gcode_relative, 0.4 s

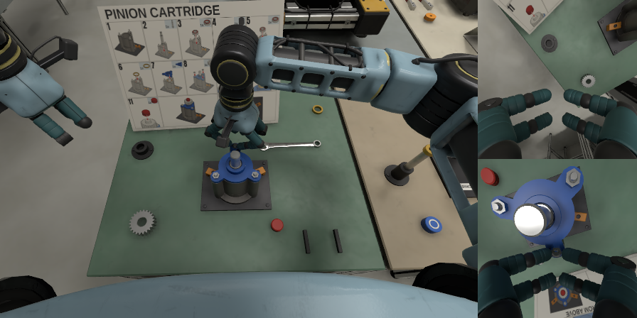R 416 -4 103, 0 0 -100, 31 95 0, 11, tips 19 -14 109, 19 13 109, -19 9 107, -19 -9 106. L 372 287 216, 0 0 -100, -60 -80 0, 14, tips 19 15 109, 19 -15 109, -19 -14 109, -19 14 109. Base. Camera 120 0 544, 49 -2 -87, -3 -100 0

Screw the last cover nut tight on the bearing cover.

T1 G91 G1 X-4.3 Y13.8 Z0.0 A0.0 B0.3 C47.2 S11.8
T1 M100 (middle) 0.0 2.4 1.4
T1 M100 (ring) 0.0 -2.5 1.4
T2 G91 G1 X0.0 Y0.0 Z0.0 A0.0 B0.0 C0.0 S13.5
